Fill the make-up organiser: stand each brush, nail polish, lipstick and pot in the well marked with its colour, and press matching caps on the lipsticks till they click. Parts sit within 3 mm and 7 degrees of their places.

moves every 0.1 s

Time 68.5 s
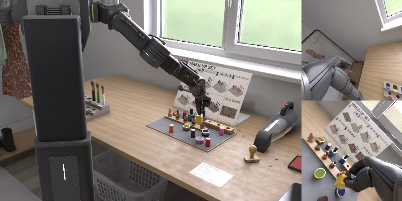C521 R562653617500600500555500584008t513527604i519548605m506548605r492534549l482534544e505568550 L381539710500600500512500401081t513510603i518411604m503410605r489410602l476412586e319488640

R444484551501488500500e472541509
R445485551500488500500m499494497r500501499l500501499e478539515
R445487550500488500500
R444489551500487500500
R443491550500487500500
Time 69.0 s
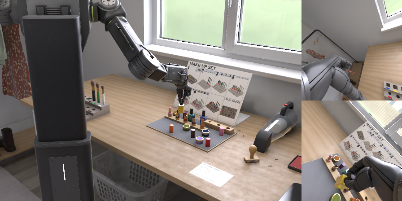C521 R543648635500600499542501591008t513527604i519548605m505548605r492535548l482535543e494580551 L381539710500600500512500401081t513510603i518411604m503410605r489410602l476412586e319488640

R443492550501486500500m500494498r499501499
R442492549501486501500
R442493549501485501500
R441494549500485501500e513518538
R440495548500485500500e515518541
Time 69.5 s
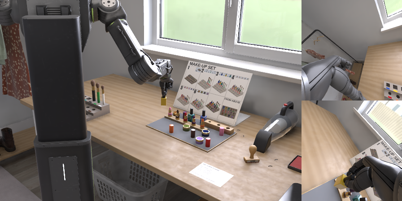C521 R519645657500600499523501597008t513527604i519548605m505548605r491536547l482535543e493587559 L381539710500600500512500401081t513510603i518411604m503410605r489410602l476412586e319488639

R440495548500485500500e513518544
R440496547501484500500e510520548
R439496546501484501500
R438497545501484501500
R438498545500485500500
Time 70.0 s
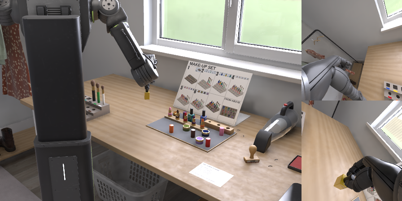C521 R496643675500600500502500600008t513527604i519548605m505548605r491536547l482535543e495594573 L381539710500600500512500401081t513510603i518411604m503410605r489410602l476412586e319488639

R438499544500485500500
R437500543500485500500
R436500542501485501500
R435500541501485501500
R434501540501485501500
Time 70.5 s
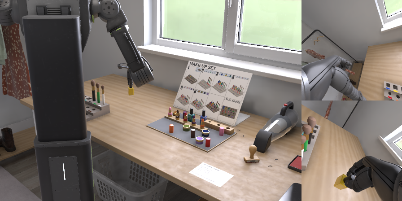C521 R472644692500600500483500599008t513527604i519548605m505548605r491536547l482535543e491601592 L381539710500600500512500401081t513510603i518411604m503410605r489410602l476412586e319488639

R433502539500485500500
R432503537500486500500
R432504536500486500500
R431505534501487501500
R429506531501487501500
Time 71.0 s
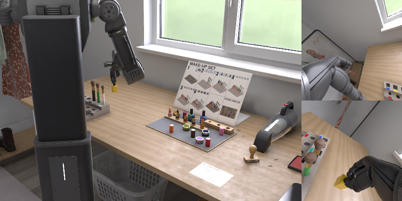C521 R447645707500600499465501594008t513527604i519548605m505548605r491536547l482535543e480605611 L381539710500600500512500401081t513510603i518411604m503410605r489410602l476412586e319488639

R428508528501488501500
R427509525501488500500
R426510522500489500500t499510497i500496498m500494497e465489550
R425512517500489500500e472484551
R427514512500491500500e479480550
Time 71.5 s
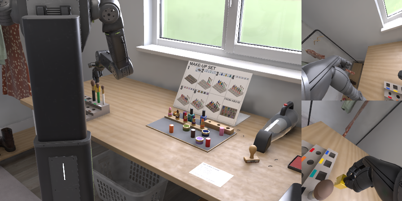C521 R422648717501600499453501588008t513527604i520548605m505548605r491536547l482535543e466604628 L381539710500600500512500401081t513510603i518411604m503410605r489410602l476412586e319488639

R432516505501492501500e480479546
R444516499e479483534
R456515495500497501500
R471511493
hold
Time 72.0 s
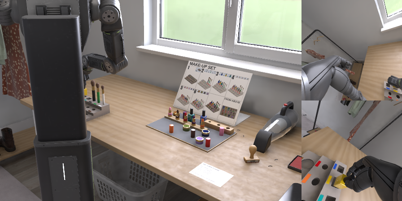C521 R400654718500600500446500584008t513527604i520548605m505548605r491536547l482535543e458599638 L381539710500600500512500401081t513510603i518411604m503410605r489410602l476412586e319488639

hold
Rt499506499i499498500
hold
R499501498m500495497r500500501l500500501
Rt500508498
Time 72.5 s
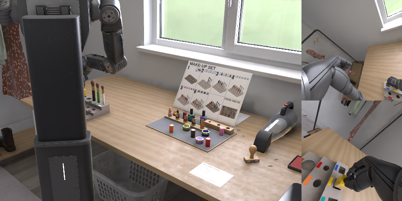C521 R399655718500600500446500584009t512526605i520548605m505548605r491536547l482535543e457599638 L382539710500600500512500401081t513510603i518411604m503410605r489410602l476412586e319488639

hold
hold
R499500498500498499500
R499501498499496498500
R499503498
R499504498
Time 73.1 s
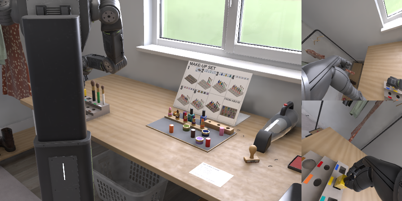C521 R399655718501600499444501583009t512526605i520548605m505548605r491536548l481535544e457599639 L381539710500600500512500401081t513510603i518411604m503410605r489410602l476412586e319488639

R499506498
R499507498
R499507498
R499507498
R499507498
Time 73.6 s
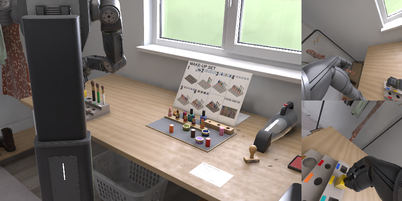C521 R399657718501600499444502583009t513526605i520548605m505548605r491536548l481535544e456598639 L381539710500600500512500401081t513510603i518411604m503410605r489410602l476412586e319488639

R499507497
R499507497
R499507497
R499507497
R499507498
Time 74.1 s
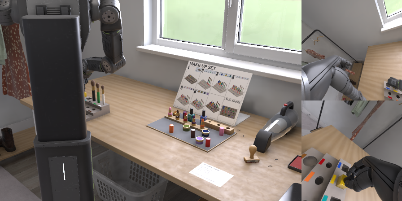C521 R399661718501600499444502583009t513526605i520548605m505548605r491536548l481535544e455598639 L381539710500600500512500401081t513510603i518411604m503410605r489410602l476412586e319488639

hold
hold
hold
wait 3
R500500496
hold
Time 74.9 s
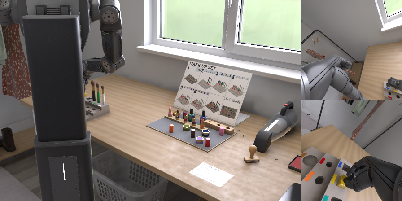C521 R399662718501600499444502583009t513526605i520548605m505548605r491536548l481535544e455598639 L381539710500600500512500401081t513510603i518411604m503410605r489410602l476412586e319488639

hold
hold
R500499497t501508498m499495498
hold
hold
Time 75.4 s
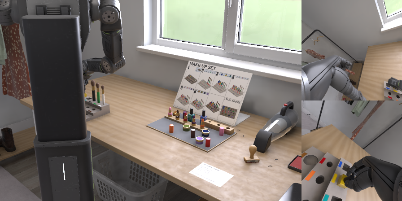C521 R400662717501600499444502583009t513526605i520548605m505548605r491536548l481535544e455598639 L381539710500600500512500401081t513510603i518411604m503410605r489410602l476412586e319488639

hold
R499501497t500504499i500499500m500498499
Rt500499500i500499500m501500500
Ri500501500m500501500
Rt500498500i500502500m500502500
Rt500498500i500503500m500502500
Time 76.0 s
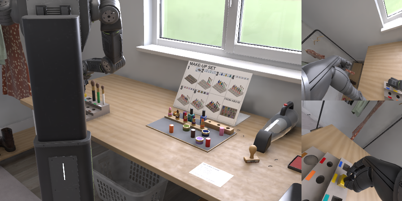C521 R400662717501600499444502583013t513525605i520550606m505550605r491536548l481535544e455599639 L381539710500600500512500401081t513510603i518411604m503410605r489410602l476412586e319488639

Rt500497500i500503500m500503500
R499500498t500493500i500509500m500509500r500500501l500500501
Rt500495500l501498503
Rr500498504
Rr500499503l500499502
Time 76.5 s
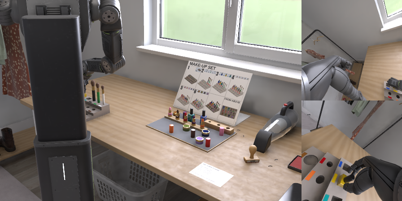C521 R400662717501600499444502583028t513519605i520559606m505559605r491535551l482533546e455598639 L381539710500600500512500401081t513510603i518411604m503410605r489410602l476412586e319488639

Rl500500501
R499498497t500501500r500500502l500500501
R500489497l501500501
R501477498l500500501
R507465498500501500500r500500502l500500501
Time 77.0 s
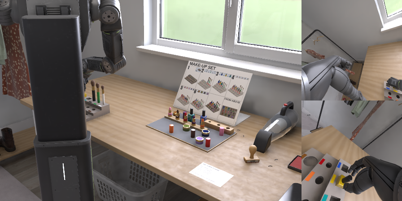C521 R400660717501600499444502583027t513519605i520559606m505559605r491534553l482533548e456599639 L381539710500600500512500401081t513510603i518411604m503410605r489410602l476412586e319488639

R515457498500503500500l500500501
R530456495500506500500l501500501
R545459491500509500500r500500501l501500501
R558467486500512500500
R565474482500513500500l500500501
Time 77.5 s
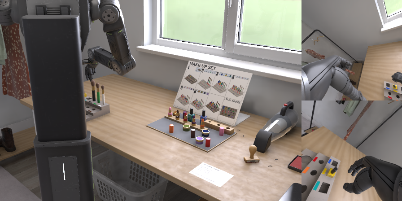C521 R414643715500600499452501588027t513520605i520559606m505559605r491534555l482533549e468600635 L381539710500600500512500401081t513510603i518411604m503410605r489410602l476412586e319488639

R569481478500514499500
R570485476500515499500
R570489474499516499500
R571492473499517499500
R570495471500518500500
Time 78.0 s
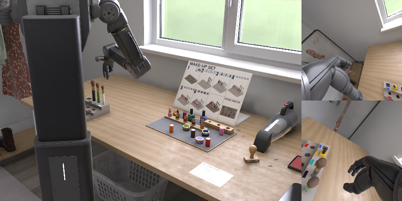C521 R441637706500600499471501596027t513520605i520559606m505559605r491534555l482533550e487600621 L381539710500600500512500401081t513510603i518411604m503410605r489410602l476412586e319488639

R570497470500519500500
R570499469500519499500
R570500469500519499500
R570501469500520499500
R570502469500520499500
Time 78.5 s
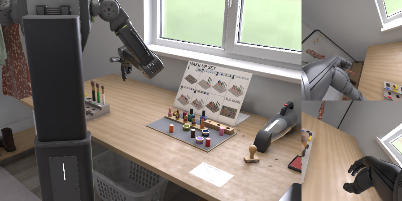C521 R466637696499600499494501600027t513520605i520559606m505559605r491534555l482533550e501595604 L381539710500600500512500401081t513510603i518411604m503410605r489410602l476412586e319488639

R570504468500520499500
R569505467500520499500
R569506466500521499500
R569507466500521499500
R569508466500521499500
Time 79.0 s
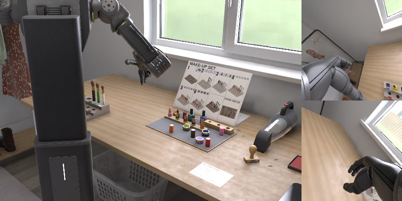C521 R495638683499600500523501597027t513520605i520559606m505559605r491534555l482533550e508588587 L381539710500600500512500401081t513510603i518411604m503410605r489410602l476412586e318488639

R569509466500520499500
R568510465500520499500e507487479
R568512465500520499500e506488483
R568512465500520499500
R568513464500519499500
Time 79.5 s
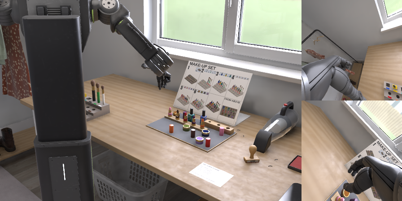C521 R521642671499600500547501588027t513520605i520559606m505559605r491534555l482533550e509583574 L381539710500600500512500401081t513510603i518411604m503410605r489410602l476412586e318488639

R568514464500519499500
R567516464500518499500
R566518464500517499500
R566519465500517499500
R566520464500516499500
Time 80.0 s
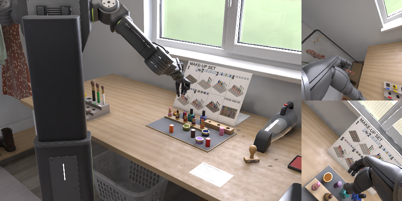C521 R547648659499600500566501575027t513520605i520559606m505559605r491534555l482533550e509580569 L381539710500600500512500401081t513510603i518411604m503410605r489410602l476412586e318488639

R565521465500515499500
R562523466500513499500
R557524468500512499500
R548524473
R537521479
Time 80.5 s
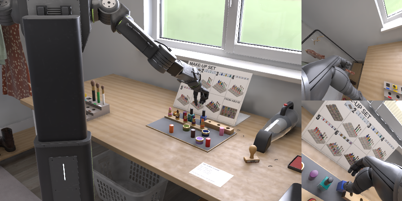C521 R570657648499600500576501565027t513520605i520559606m505559605r491534555l482533550e512579573 L382539710500600500512500401081t513510603i518411604m503410605r489410602l476412586e318488639

R523515485500503499500
hold
hold
hold
hold
hold
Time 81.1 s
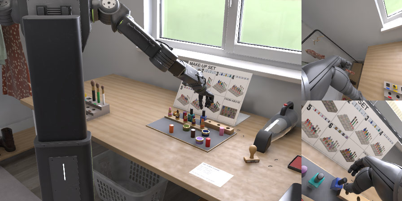C521 R575660645500600500577500563027t513520605i520559606m505559605r491534555l482533550e514579576 L381539710500600500512500401081t513510603i518411604m503410605r489410602l476412586e318488639

hold
hold
hold
R496500499
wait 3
R496509499
R495517499
R495523499
R495522498
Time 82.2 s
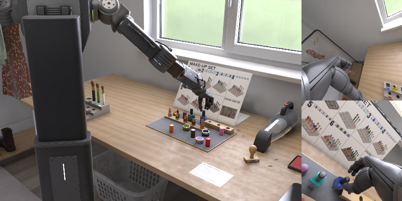C521 R574663645500600500577500563027t513520605i520559606m505559605r491534555l482533550e513581579 L381539710500600500512500401081t513510603i518411604m503410605r489410602l476412586e318488639

R496515499
R496508498
hold
hold
hold
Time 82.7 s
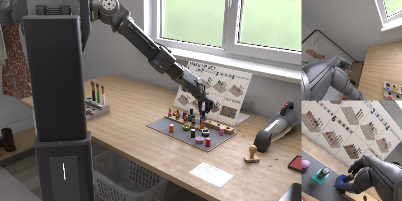C521 R574668645500600500577500563027t513520605i520559606m505559605r491534555l482533550e513582581 L381539710500600500512500401081t513510603i518411604m503410605r489410602l476412586e318488639

hold
R496500499t500507500i500494500m500495500
hold
R496500499i500493500m500495500
Rt500506500i500493500m500495500
Rt500506500i500493500m500495500
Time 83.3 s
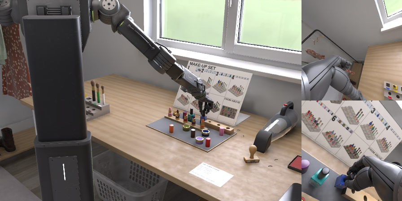C521 R574668645500600500577500563011t513527605i520551606m505552605r491534555l482533550e513582582 L381539710500600500512500401081t513510603i518411604m503410605r489410602l476412586e318488639

Rt500506500i500493500m500495500
Rt500501499i499498499m500495500
R495500499t500507498i499496498m500499499
Rt501512496i498494498m500497498r500500499l500500499
Rt501514496i499493498r500500497l501500498
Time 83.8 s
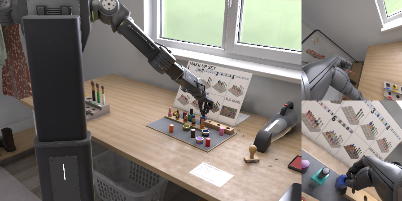C521 R574669645500600500577500563008t512529605i520549606m505550605r491534555l482533549e513582582 L381539710500600500512500401081t513510603i518411604m503410605r489410602l476412586e318488639

Rt501511497i499494498
Rl501500498
Rt502510497m500496498r500500498l500500498
Rr500500498l500500498
R496498499
R496490499r500500498l500501498
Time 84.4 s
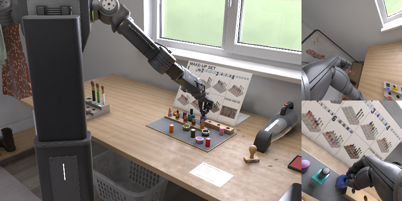C521 R574668645500600500577500563008t512529605i521548606m505550605r492534551l482533546e512582582 L381539710500600500512500401081t513510603i518411604m503410605r489410602l476412586e318488639

R497478499
R496463499
R493452501500499500500r500501499l500501499e514477488
R484446506500496500500t502511497i498493498r500501499
R473445512500494500500t502512496m500495498r500501498l500501499
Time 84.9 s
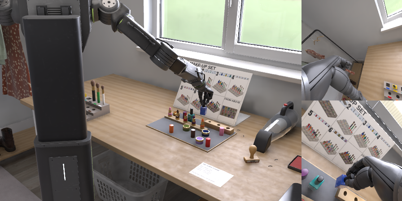C521 R573653646501600500576500565008t512529605i521548606m505550605r492535549l482535544e514576574 L381539710500600500512500401081t513510603i518411604m503410605r489410602l476412586e318488639

R460451520500491501500t502513496
R449459526500490501500i498492497l500500499
R441468531500488501500r500501499
R436475534500488501500
R434481536500487501500
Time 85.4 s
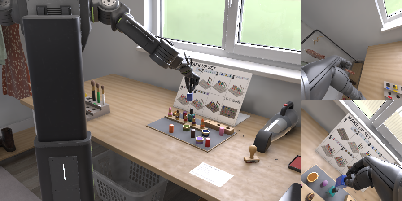C521 R554638657501600499567500574007t512529605i521548606m505550605r492536547l481535543e514573568 L381539710500600500512500401081t513510603i518411604m503410605r489410602l476412586e318488639

R433485537500486501500
R432488538500485501500
R432491537500485501500e510507534
R432493537500484501500
R432494537501484501500
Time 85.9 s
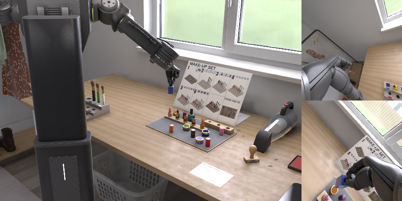C521 R529634672500600499552500586007t512529605i521548606m505550605r492536547l481535543e515576574 L381539710500600500512500401081t513510603i518411604m503410605r489410602l476412586e318488639

R431495537501484501500
R431496537501483500500
R431497536500483500500t503513496
R431498536500482500500
R431499536500482501500
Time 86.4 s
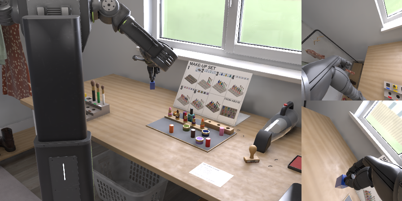C521 R503633687501600500532500595007t513529605i521548606m505550605r492536547l481535543e515581588 L381539710500600500512500401081t513510603i518411604m503410605r489410602l476412586e318488639

R431499536500482501500
R431500535500482501500
R431501534500483501500
R430502534501482501500
R429502533501482500500
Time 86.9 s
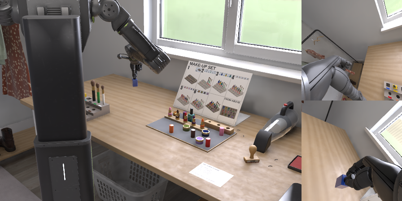C521 R477633701500600499510501600007t513529605i521548606m505550605r492536547l481535543e508589606 L381539710500600500512500401081t513510603i518411604m503410605r489410602l476412586e319488639

R428503533501482500500
R428504532500483500500
R428505531500483500500
R428506530501483501500
R427506529501484501500
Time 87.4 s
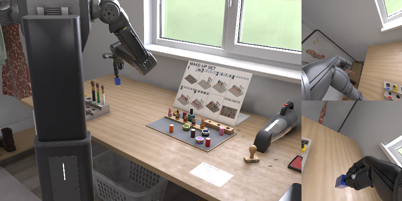C521 R451635714500600499488501599007t513529605i521548606m505550605r492536547l481535543e494596623 L381539710500600500512500401081t513510603i518411604m503410605r489410602l476412586e319488639

R427507528501484501500
R426509526501485500500
R426510524501485500500
R425512521501486500500
R425513519501486500500
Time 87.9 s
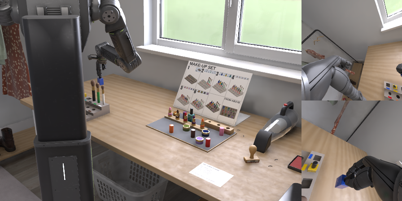C521 R426639723500600499471501596007t513529605i521548606m505550605r492536547l481535543e475597637 L381539710500600500512500401081t513510603i518411604m503410605r489410602l476412586e319488639

R425516515501487500500
R426519511501488500500
R430524505501489500500
R436527499501491500500
R450530494501493500500
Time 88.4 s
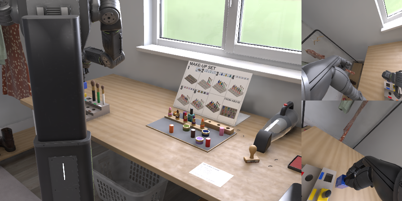C521 R397648728500600499456501590007t513529605i521548606m505550605r492536547l481535543e454594646 L381539710500600500512500401081t513510603i518411604m503410605r489410602l476412586e319488639

R465529491
R480522492
R490513493
hold
R498501496500500500500
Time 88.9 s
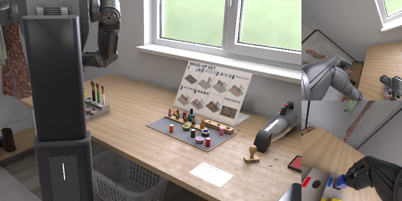C521 R390655726500600500454500589007t513529605i521548606m505550605r492536547l481535543e445593646 L381539710500600500512500401081t513510603i518411604m503410605r489410602l476412586e319488639

R499500497
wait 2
R499500497500502500500
R498501496500504500500
R498503496500505500500
R499504496
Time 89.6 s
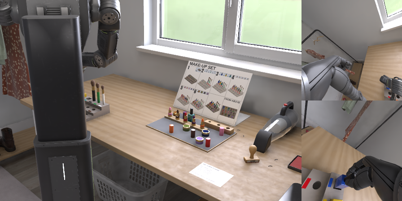C521 R390655726500600500456500590007t513529605i521548606m505550605r492536547l481535543e444593646 L381539710500600500512500401081t513510603i518411604m503410605r489410602l476412586e319488639

R499506497e497491510
R500506497e498490511
R500507497e499489512
R500499497e499494507 L499501497
Re498495505
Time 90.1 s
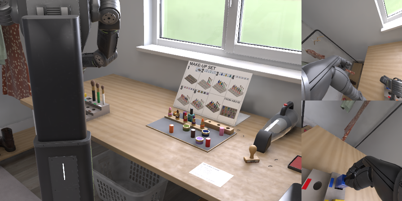C521 R389657726499600500458500591007t513529605i521548606m505550605r492536547l481535543e444592647 L382539710500600500512500401081t513510603i518411604m503410605r489410602l476412586e319488639

hold
hold
hold
hold
hold
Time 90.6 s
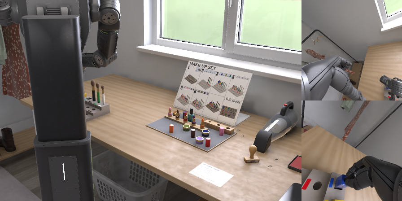C521 R389656726500600500458500591007t513529605i521548606m505550605r492536547l481535543e444592647 L382539710500600500512500401081t513510603i518411604m503410605r489410602l476412586e319488639

R500498497
R500497497
hold
hold
hold
